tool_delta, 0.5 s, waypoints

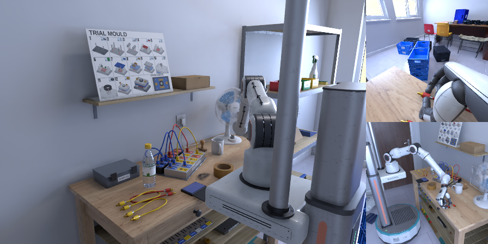R 531 627 1614, 25 83 50, 89 2 -46, 0, tips 24 50 154, 26 81 157, 9 61 95, -14 58 85, -30 58 76. Base. Camera 641, 0 25 97, 100 0 0

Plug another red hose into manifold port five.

R504500494500500500500t501505498i501494497m500502495r499501495l500501497 B500500500
